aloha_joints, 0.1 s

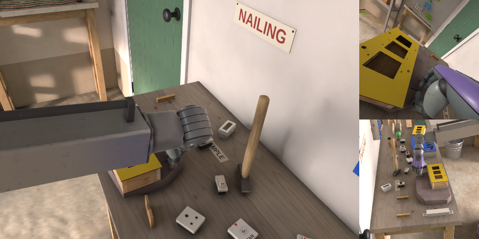R joints 1 82 269 37 -77 -86, 801 103 47, 0 0 -100, 21 98 0, 0, tips 18 35 104, 19 60 104, 6 36 86, -9 32 79, -18 32 70. Torso joints 676. Base. Camera 569 -379 601, 37 70 -62, 90 -44 3
[0.013, 1.427, 0.269, 0.652, -1.337, -1.496, 0.00, 0.018, 0.035, 0.104, 0.019, 0.060, 0.104, 0.006, 0.036, 0.086, -0.009, 0.032, 0.079, -0.018, 0.032, 0.070, 0.676, 0.000, 0.000, 0.000]

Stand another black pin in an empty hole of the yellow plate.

[0.002, 1.431, 0.277, 0.615, -1.374, -1.539, 0.00, 0.018, 0.036, 0.104, 0.019, 0.060, 0.104, 0.006, 0.036, 0.086, -0.009, 0.032, 0.078, -0.017, 0.032, 0.071, 0.676, 0.000, 0.000, 0.000]
